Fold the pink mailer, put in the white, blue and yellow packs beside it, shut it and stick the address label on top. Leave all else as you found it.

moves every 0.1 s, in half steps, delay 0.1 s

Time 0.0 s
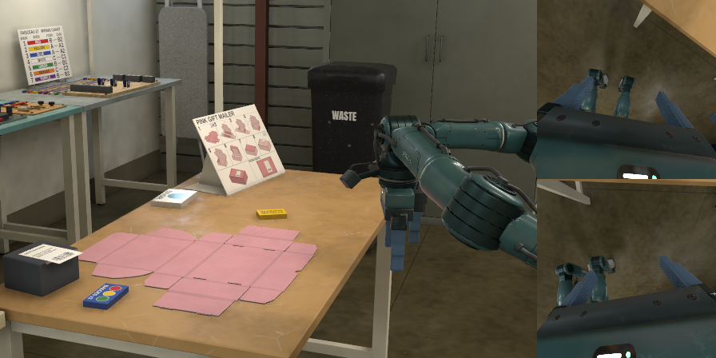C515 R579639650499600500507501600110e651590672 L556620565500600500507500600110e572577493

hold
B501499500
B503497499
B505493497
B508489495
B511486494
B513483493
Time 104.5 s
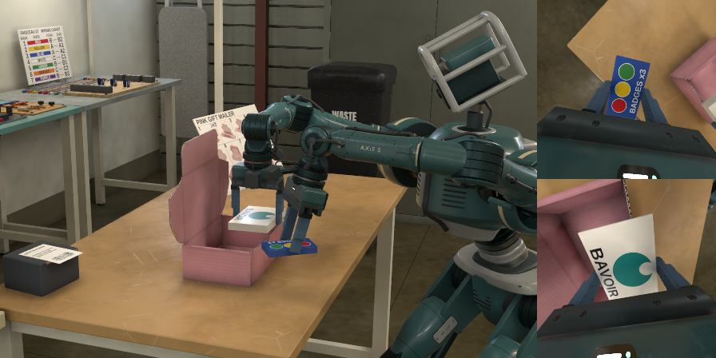C515 R495640675500600500595500470091e517589747 L512632611475597493471500596053e596584591

hold
hold
R498498501
hold
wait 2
R460514513
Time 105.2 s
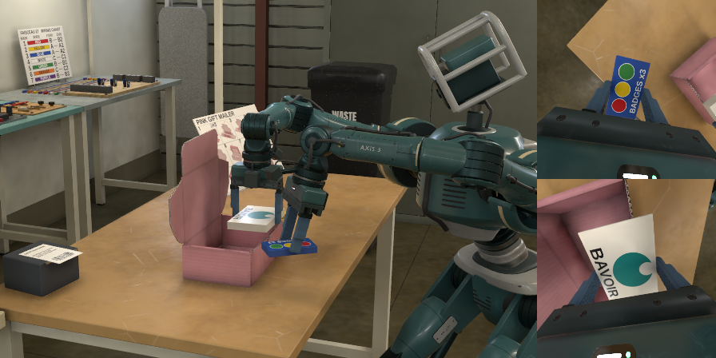C515 R495640675500600500595500470091e517589747 L512632611475597493471500596053e596584591

R425532523
R437560519500500500500
R471580508
R491596503
R498598501
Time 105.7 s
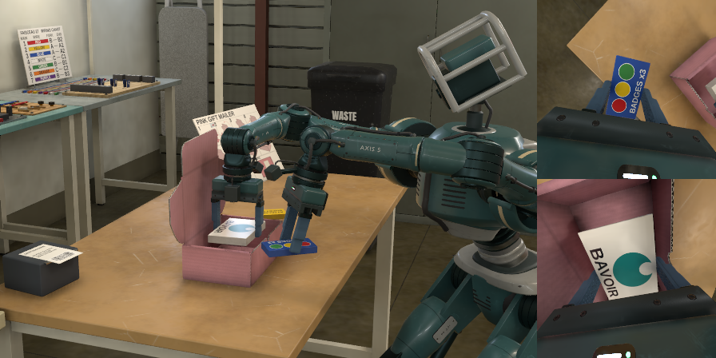C515 R483654679501600500596500471091e515598747 L512632611475597493471500596053e596584591

R500570500
R500534500498500501514
R500512500
hold
hold
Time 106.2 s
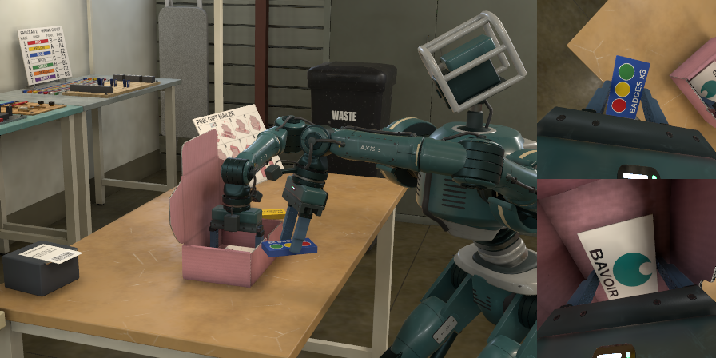C515 R483667679500600499596500471105e514603747 L512632611475597493471500596053e596584591

hold
hold
R500454500500502500500 L482506529
R503410503499504503497 L468512555
R512400517497506503500e511446528 L477510544
R524418534496508501490e512458547
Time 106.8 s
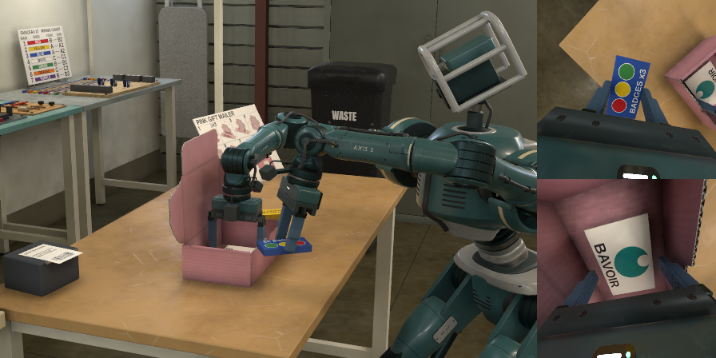C515 R484655680499600499595501469102e516596750 L508634618476597493471500596053e591585596

R539438552496512501500e515470571 L500500500
R548456566494516502487
R556470572492516503500
R556478566492514503500
R537488542
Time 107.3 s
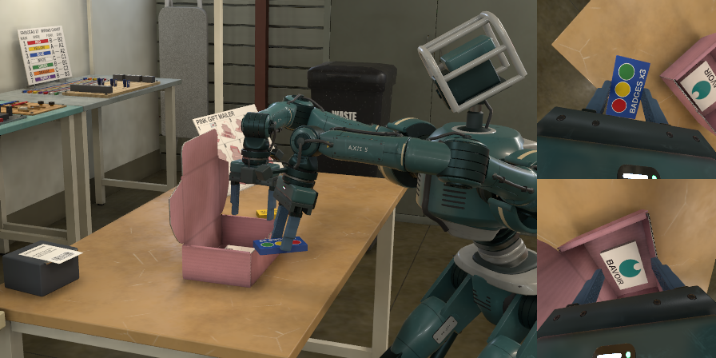C515 R495642695495600493590501457082e521592773 L508634619475597493471500596053e591585596

hold
R502500499502500499500
hold
hold
B500500499
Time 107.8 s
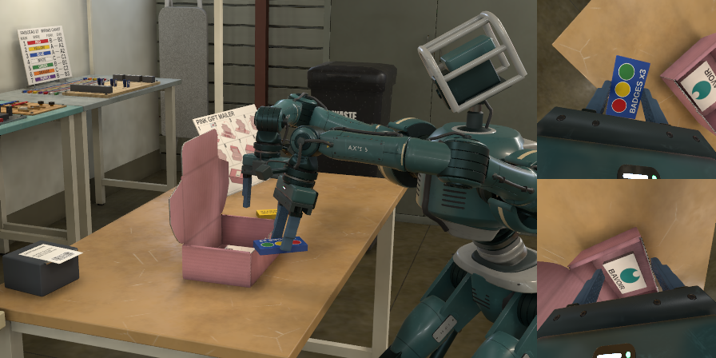C515 R498640699494600493589502455082e522592775 L508634619475597493471500596053e591585596

B501503495
B502508487
B503514478
B504519469
R500500500 B506523460
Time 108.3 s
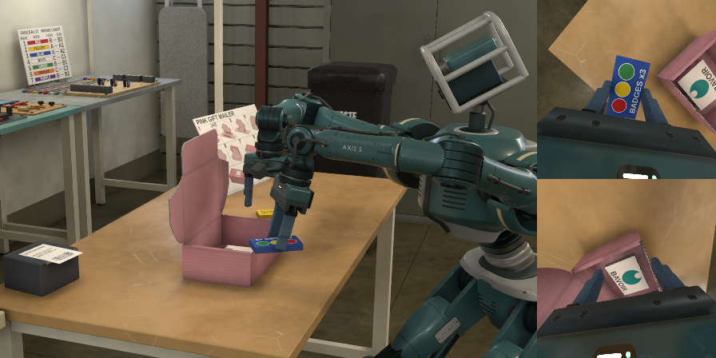C515 R500641701494600493586502450082e528592776 L504634621475597494477500597053e586585593

B507527453
B508530448
B509533443
B510535440
B510536439
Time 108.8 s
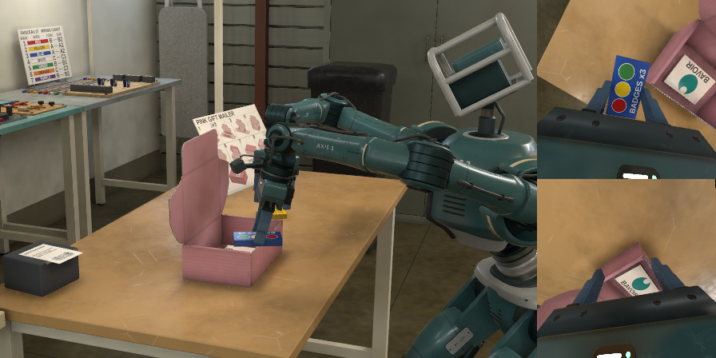C515 R505641710493600494575502433082e548592777 L493634631474597499497500600053e568585587

B509536439
B509535439
B509533442
B508531447
B507527453
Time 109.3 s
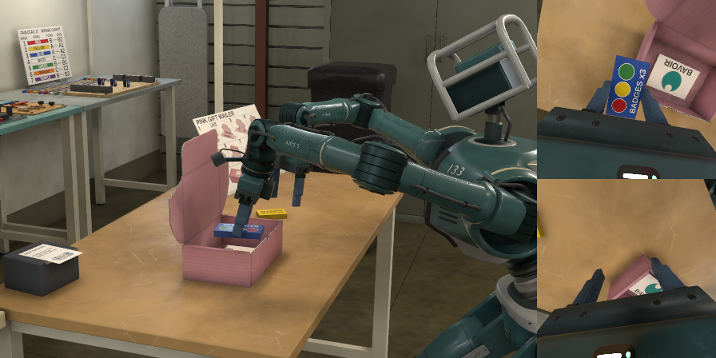C515 R513641718492600496558502419082e570592775 L484634643475597505519500598053e547585584

B506524459
B505519467
B503514476
B502509485
hold
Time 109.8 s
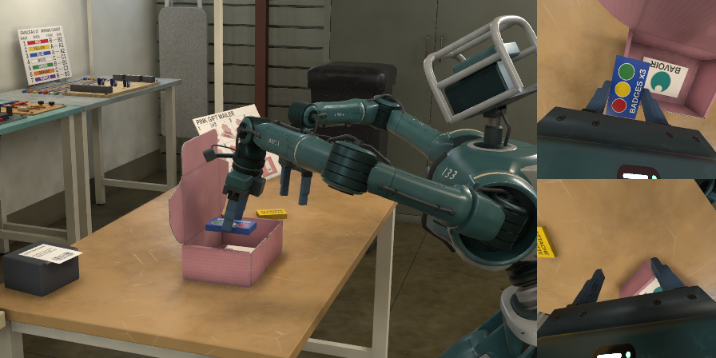C515 R518641722491600497549502413082e580592771 L481634650475597508530500595053e537585584

hold
hold
hold
hold
R487506544499506504500 L503508546
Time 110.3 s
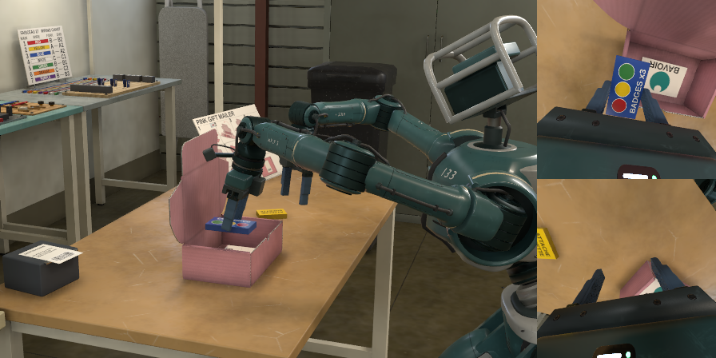C515 R518641722492600497549502413082e580592771 L481634650475597508530500595053e537585584

R476512591496512508500 L503516592
R472516611494516508500 L505524610
R471514609495516510500 L504528600e498516596
R471512607497516509500 L503546577e500524574
R471514609497516509500 L503566554e497532547
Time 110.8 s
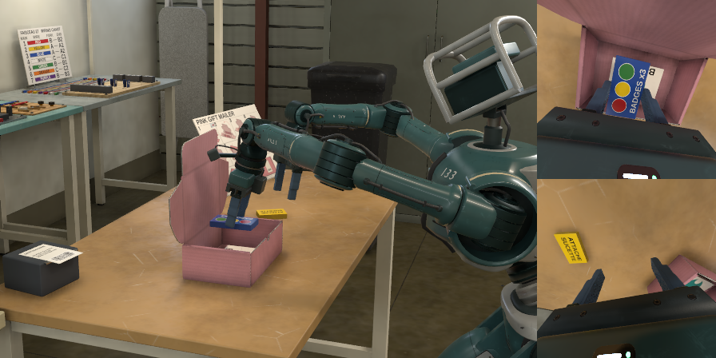C515 R511644748484598495536501407082e590598778 L482641674476597507530500595053e535590607

R471514607497516509500 L500586525
R472512604497516509500 L501590508
R476510592497514509500 L500566500
R480510572498510507500 L500534500500498500513
R490504539499506504500 L500510500
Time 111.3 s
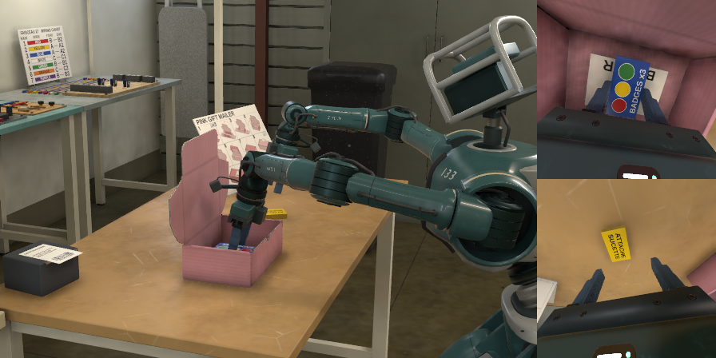C515 R504647774475597494524500403082e592602780 L482660678475597507529500596053e533599609

R496502512
hold
hold
hold
hold
R501544496e505506503
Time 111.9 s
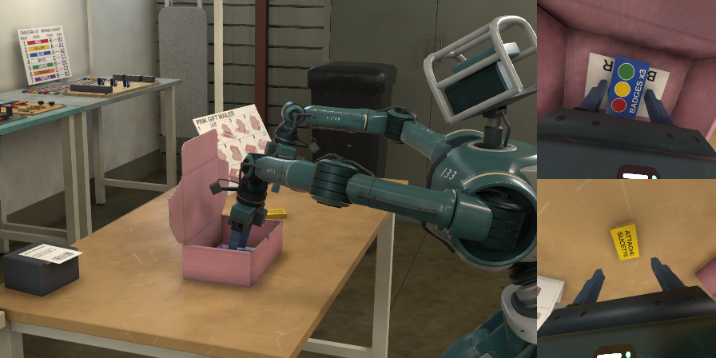C515 R504648775475597494523500403082e592602780 L482660678475597507529500596066e533599610

R502588493500502500500e506516504
R503590495
R501564497
R502540499
R501524502
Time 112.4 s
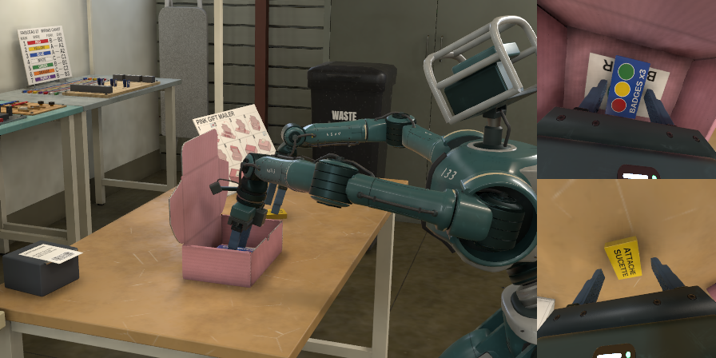C515 R504665774475597494522500403082e593607781 L482660678475597507529500596066e533599610

R500510500
hold
hold
R500500500500500500460
R500500500500500500460
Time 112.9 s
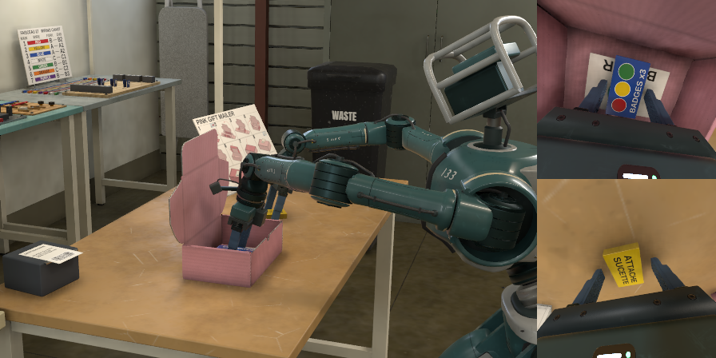C515 R504668774475597494522500403081e593607781 L482660678475597507529500596066e533599610

R500500500500500500460
R500500500500500500460
R500500500500500500460
R500500500500500500460
R500500500500500500490
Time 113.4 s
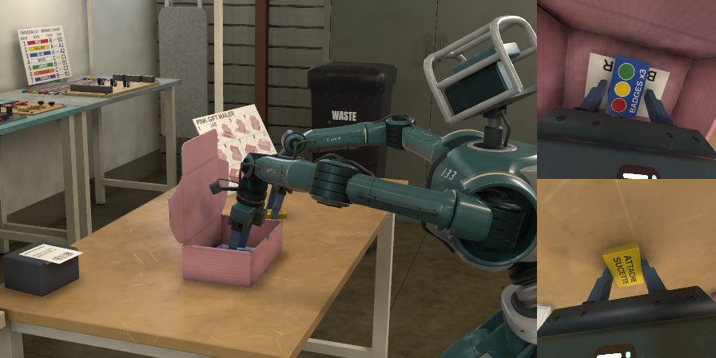C515 R504668774474597494522500403048e593607781 L482660678475597507529500596066e533599610

R500500500500500500490
R500500500500500500490
R500500500500500500490
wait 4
R500454500500496500500 L499454498501502502500
R500412494500492500500 L497410497504504505500e508450487
R497408472500486500500 L490396482505508509500
R493434448500478500500 L478414467506510513503
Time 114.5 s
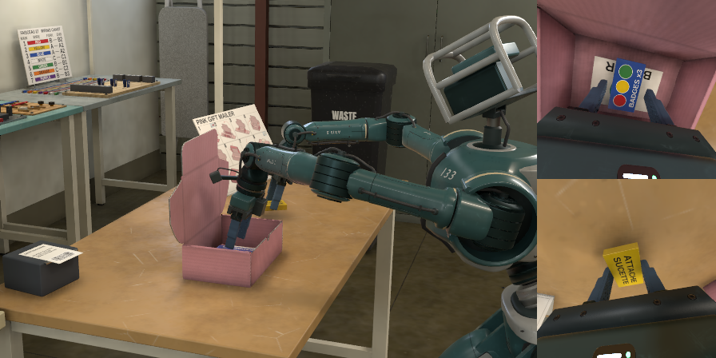C515 R504656773474596493526500403048e593603780 L481647677473596510531499595066e534591606

R488458420502470499500 L463430445510512518500
R487474399502466499500 L457440430511516521500
R486482389500464500500 L453446423512518523500e509484406
R486484389497462499500 L452450425512518523505
R486486389500462500500e456480470 L448446420512518523500
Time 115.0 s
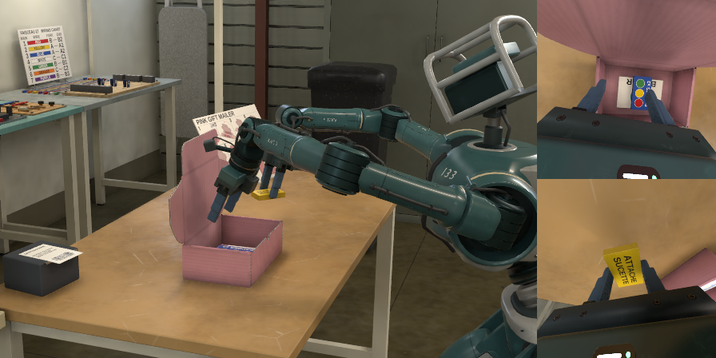C515 R501647749478597487553500415048e584600775 L471630661458588523544498590073e536586584

R486486389500464500500 L443442418512518523500
R488484388500464500500 L441448431510516522500
R488486388500462500500 L442458454508512518500
R486486389500462500500 L463476479506508511500
R486484391500464500500 L487492494501502504503
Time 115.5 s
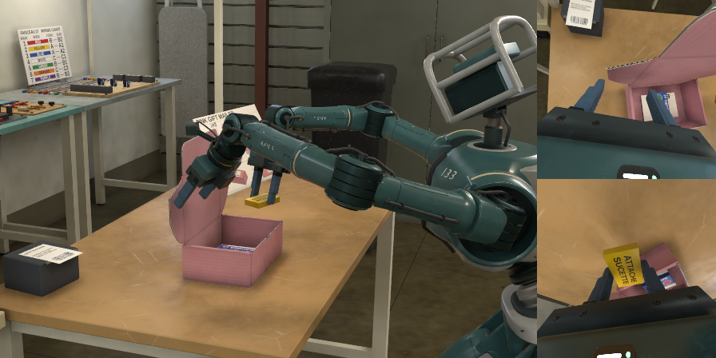C515 R497643719484597480579500439048e570596764 L456617644447576537557499582074e538589571

R487484393498464501500 L500500500
R488486394498464501500 L503500501500500500500
R488488407500468500500e458488438 L500502500
R489488424501476502500
R494492456501486502500 L500500500
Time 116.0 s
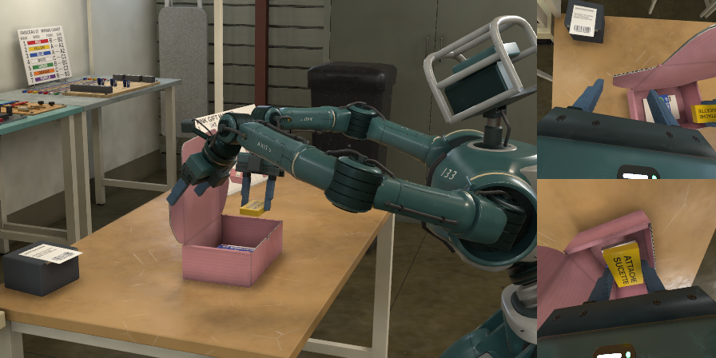C515 R493639691492597476595500467048e558593748 L456617643447576538557500582077e538589571

hold
hold
R501500502
hold
hold
L501500502
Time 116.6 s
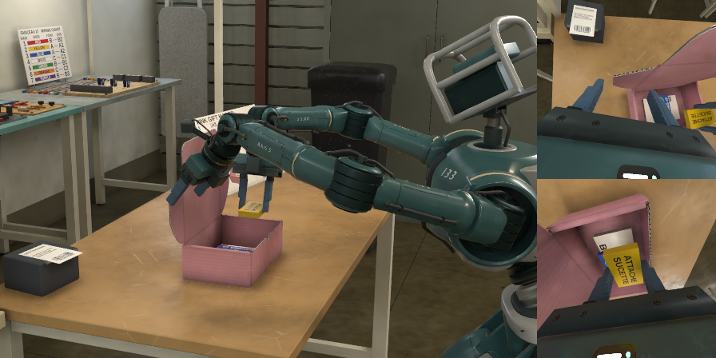C515 R493638688492597476596500471048e557593747 L456617643447576538557500582077e538589571

hold
hold
hold
R465514476
R434530455500502500500
R440556455
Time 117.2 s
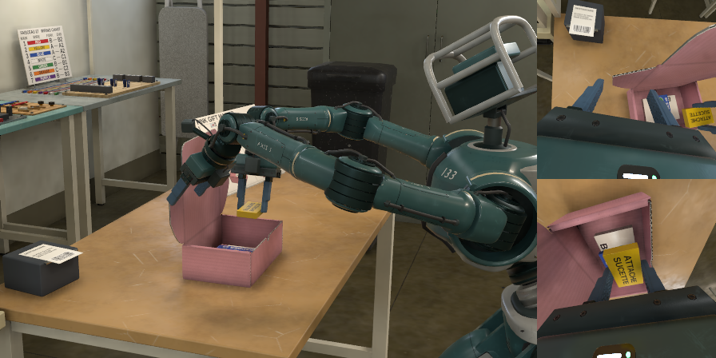C515 R488640685493597475596500471048e552595739 L456616644447576538557500582077e538589572

R463574472
R482576489
R492566496
R498544501
R500522500500500500513
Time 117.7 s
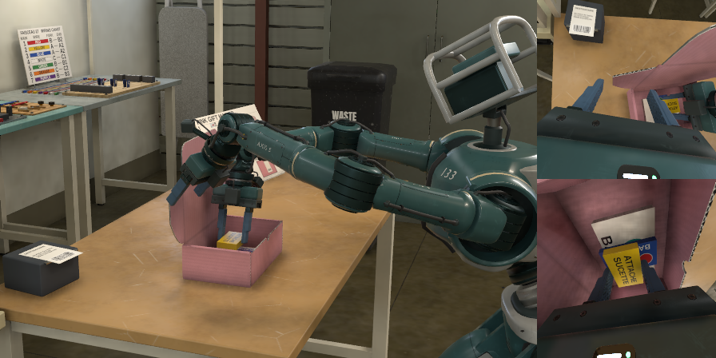C515 R481658679492597476596500470048e549604734 L456617644447576538557500582077e538589571

R500510500
hold
hold
R502500499
hold
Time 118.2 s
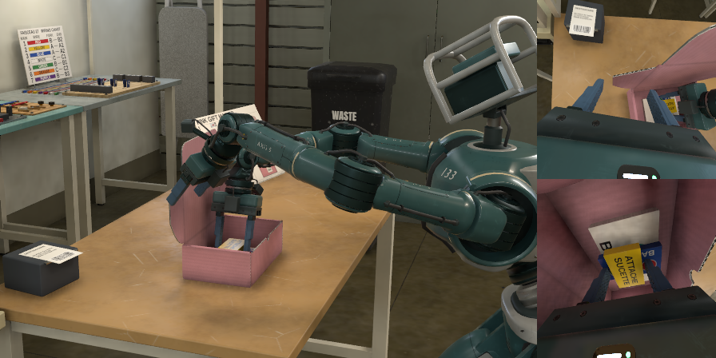C515 R481659679492597475595500470060e549604734 L456617644447576538557500582077e538589571

hold
hold
R504460505506490504500 L494502502
R508424512511478509500 L489504504500502500500
R515432520517468513500 L493502504
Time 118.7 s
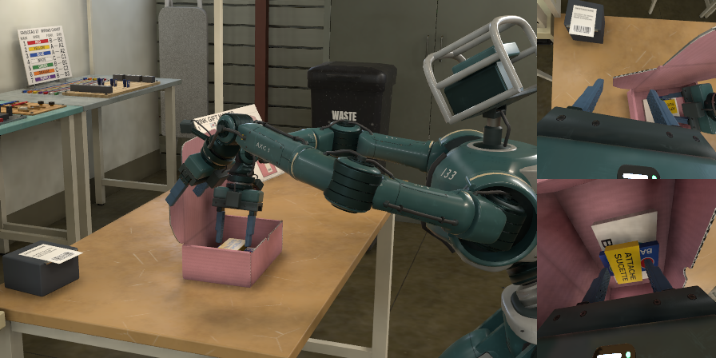C515 R482651681491597479597504478061e549600734 L455617644447576538558499582077e538590573

R522466533522458516503
R520474548525454519500
R517468556525454519504
R508470548525454519500e523472532
R503476539525454517500e520474523
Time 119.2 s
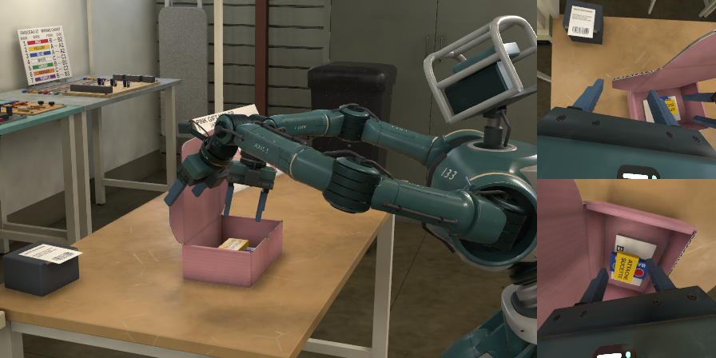C515 R486642693480598494595521522066e555592744 L455617644447576538558499581077e537590573

R499476536525454517500
R498474537525456519503
R496470537525454519500
R496468539525454519500
R495468542525454519500
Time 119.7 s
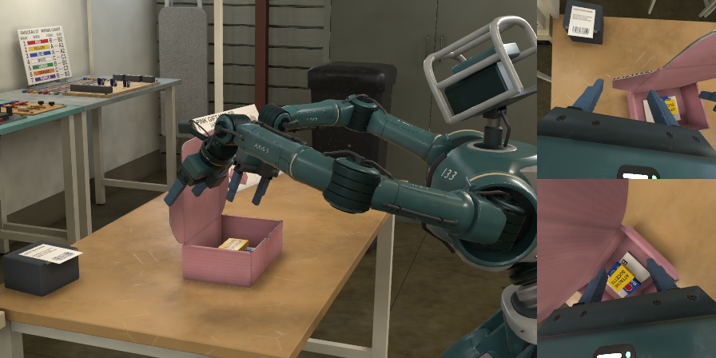C515 R486635703463593504572525565069e561588751 L455617644447576538558499581077e538590573

R494468540525454519503
R493470536525456519500
R494472534525456519500
R495474529525454517500
R493472530525454517504
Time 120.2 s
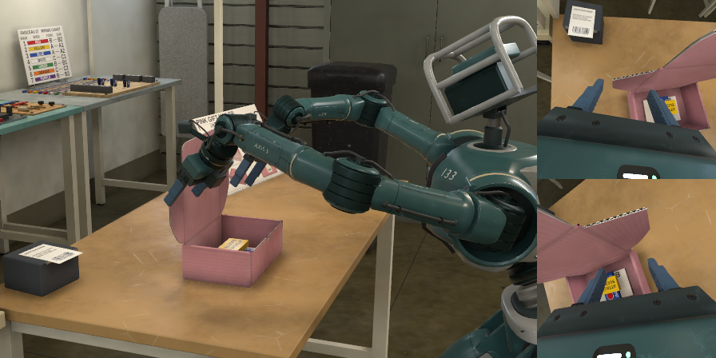C515 R484627712446584505533516593072e569587760 L455617644447576538558499581077e537590573

R487464542525454519500
R482458553523458520500
R484470541517468513500
R490486520511482507500
R494496506
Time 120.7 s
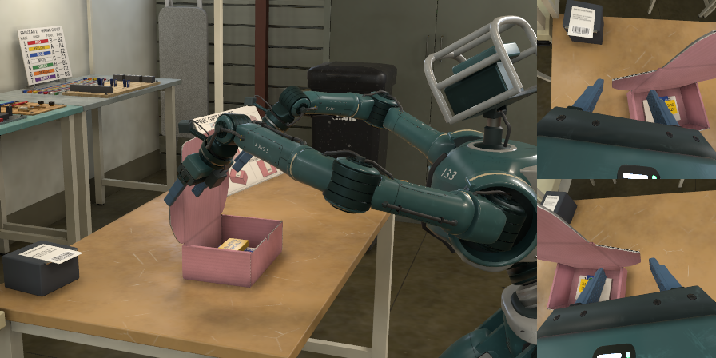C515 R480619722435576499500501600076e576589767 L455617644447576538558500581077e538590573

hold
R500502500500500500500
hold
hold
R500500500
R491510499e494498496 L493510504
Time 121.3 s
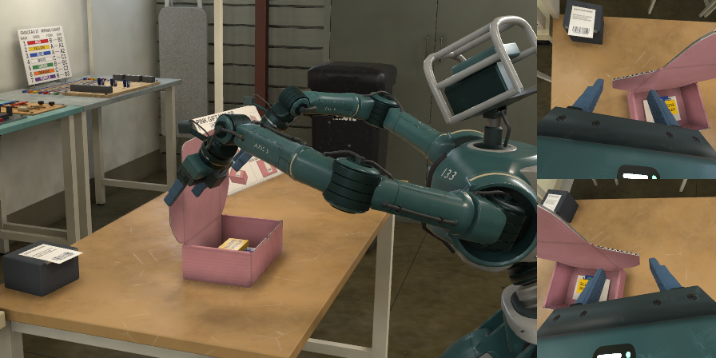C515 R480619722434576499499500600076e576589767 L455617644447576538558500581077e538590573

R474526498499498498500e486502490 L482526515499498498500
R463540498499496496500 L471540520
R461544496 L470544523499498496500
R470532491499498498500 L480532522
R484514484 L498514520499498498500
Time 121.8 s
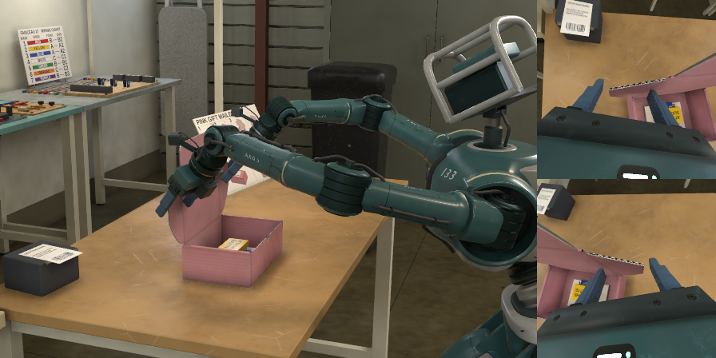C515 R472628721436577497497501600076e570592763 L449626649448577537557499582077e534594581

R507502483499504496500 L516502509500494500500e503486497
R528498482499510492500 L532498500500490500500
R540498480500516487497 L540496495500484500497
R540500474501520485500 L544498500500482500500
R534500470499518485500 L543496509500482500488
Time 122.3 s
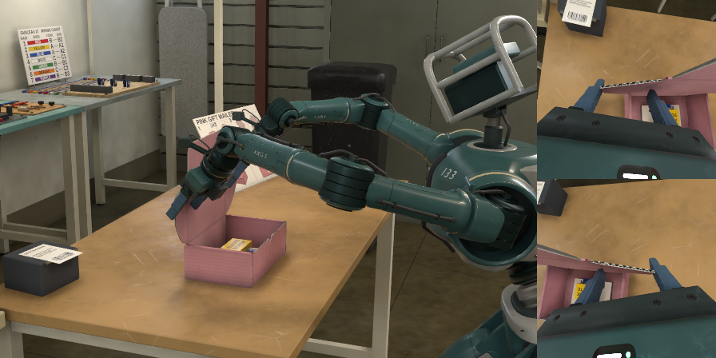C515 R478628717443582505509500600075e569588761 L456626649444577530546500589075e537589577

R527498468497514486487 L539496514500484500500
R519498468496514489472 L532496521502488499481
R514498474497514492500 L526498514500486500500
R509498470497514492476 L523498520500486500478e504480518
R504500469497514492500 L521498525500486500500e502480525
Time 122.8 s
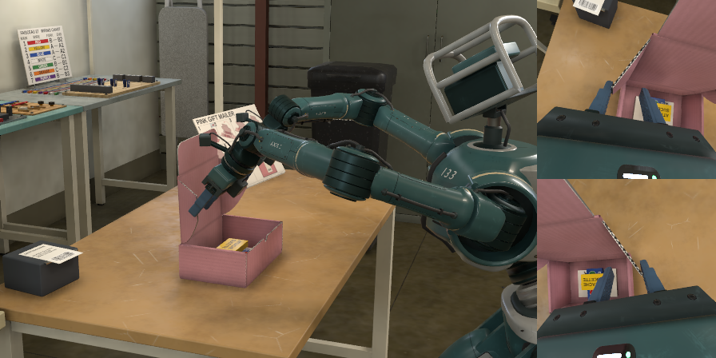C515 R484628710452587511523500597038e565585755 L464626652440577521533500594039e538585578

R501500472498512494479 L514500523500488500479e500486525
R501500483499508496500 L510500516500492500500
R500500494499504498485 L504500505500496500485
R501500502 L499500498
R501500504 L499500496
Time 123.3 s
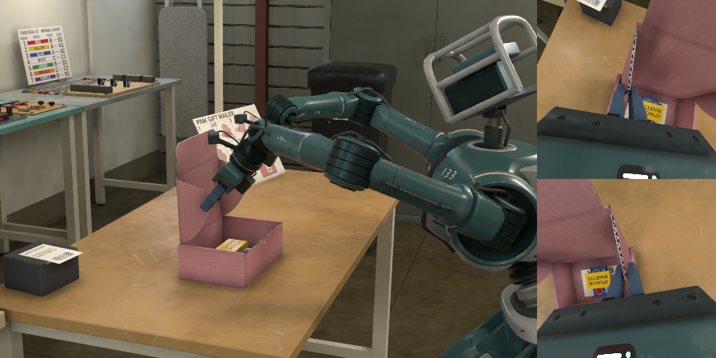C515 R484628707456589514530500596007e563584751 L466626655439577517527500596007e538582582

hold
hold
R500500500500500500493 L500500500500500500492
hold
hold
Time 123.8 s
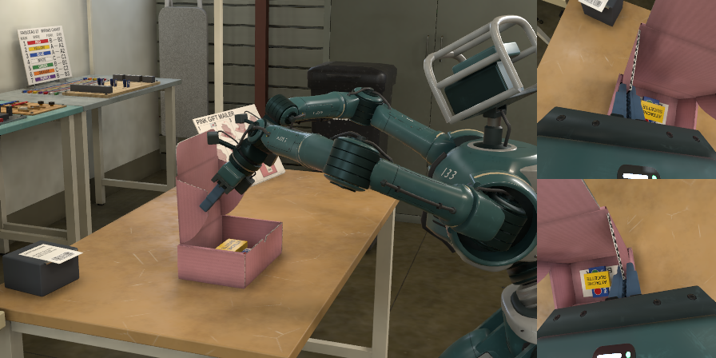C515 R484628707456589514530499595002e563584751 L465626654438577516526500597002e538583581

hold
R501500496499500503500 L504500505503502501500
R511508494503500516500 L513508502505502515500
R522518490506498530500 L525518498510502528500
R528524489508496535500 L532524495511504534500
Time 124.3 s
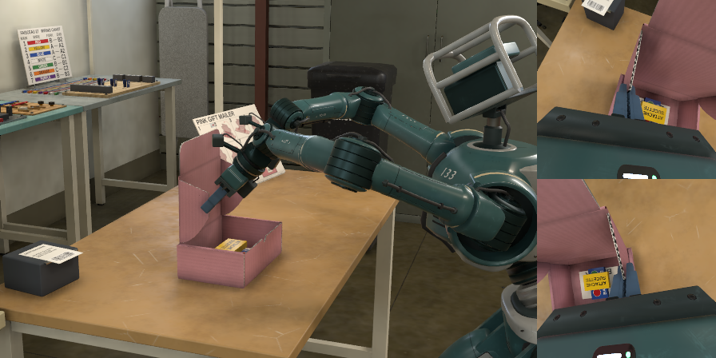C515 R486630707446582518531499595002e565584754 L468627654430569518525500597002e539582577

R527528487508498537500 L530528494511504534500
R523532488508498535500 L526530496510504535500
R521534489508496535500 L525532498510504535500
R522538490507496534500 L523534499510504535500e491544486
R520540491506498532500e489520499 L521536499508502531500
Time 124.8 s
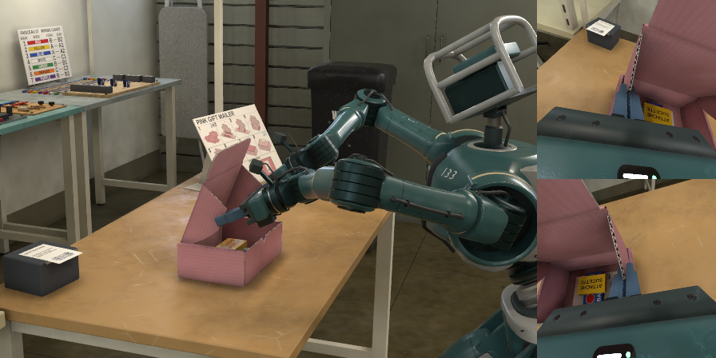C515 R492637705421555526531499595002e566587757 L474634652410537524526498597002e539591568

R516536490504496524500 L515532501504502524500
R512528492501496515500 L511524501501502516500
R508520493497496505500 L507516502500504506500
hold
R504512494
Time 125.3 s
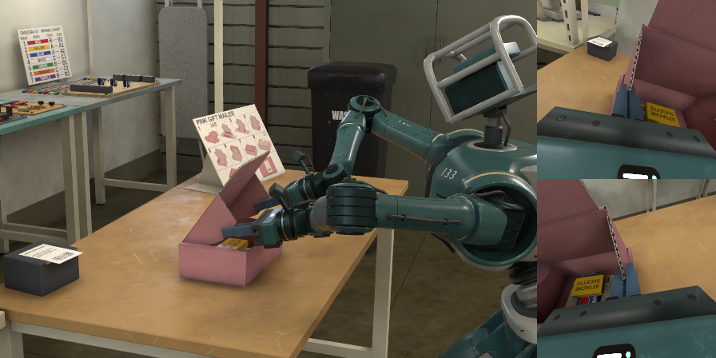C515 R494640705413540529531500595002e563590755 L477638651406521526526498597002e537599567

L500506506
R504512494496494495510 L500506506497502497500
R504512492496494495505
R501506496495496497513
R501502496
hold
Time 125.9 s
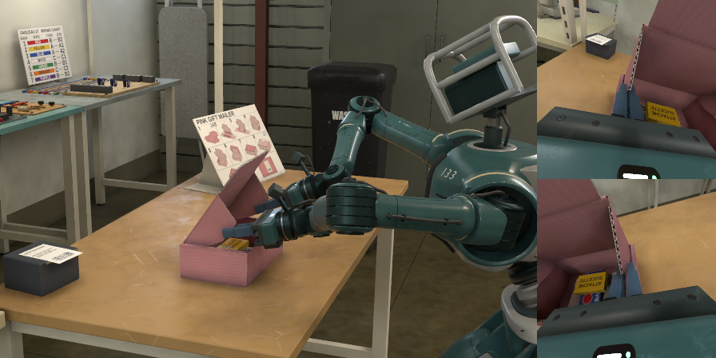C515 R494642704413541526530501596012e564591756 L477638651406523527527498596002e537599567

R499500498499500498500
R503496497499502498500
R530476490491508497500
R559458480480518496503
R559452480466532494500
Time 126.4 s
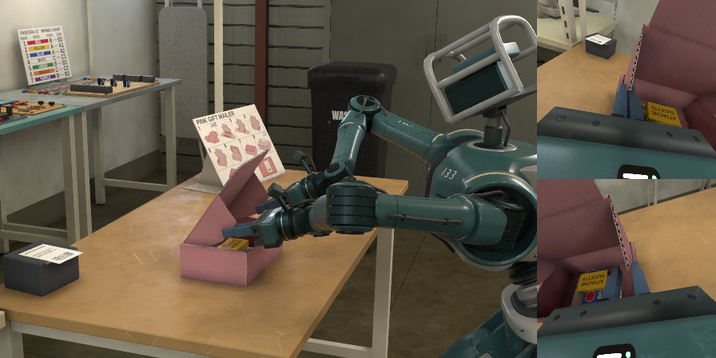C515 R499638702415545528533505594019e564588755 L477638652406523527527498596002e537599567

R545452483457540491505
R535452486454544488500
R537448483452544489504
R534446482453544491500e504466482
R532448483454546490503e513450481
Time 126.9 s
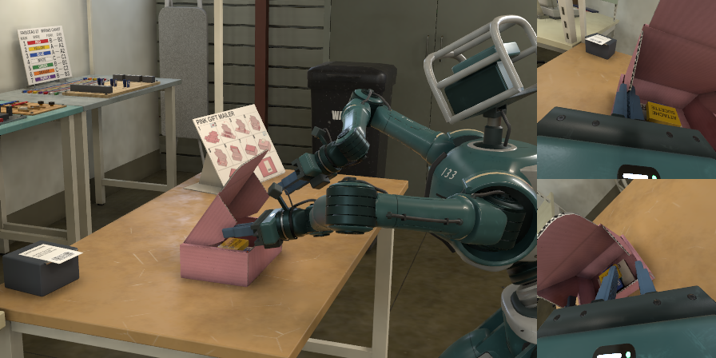C515 R511625697431564535566534567031e564583751 L477638652406523527527498596002e537599568

R528452482454546488500e520446483
R521454482452544489504e518464490
R513450481453544491500e511478494
R502446482454542490504
R482446485454542490500
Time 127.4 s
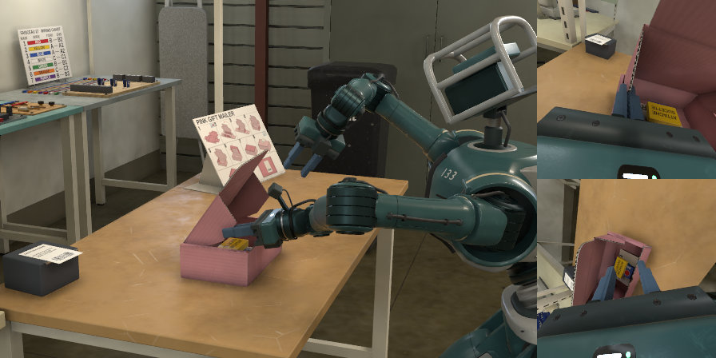C515 R516611692452583527588546515042e567574748 L477638652406523527527498596002e537599568

R463448489454542490504
R444448491464532493500
R432442493475522496506
R424444494
R420450493498502501505
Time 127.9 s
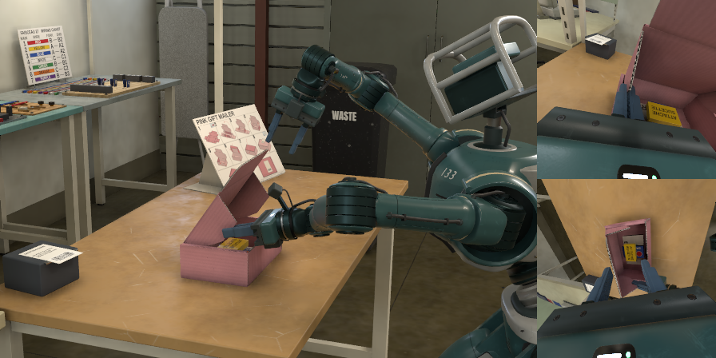C515 R504596689465593511589537474052e563572739 L477638652406523527527498596002e537599567

R420484487
R420516481501500504503
R437532481
R459530484
R480518492
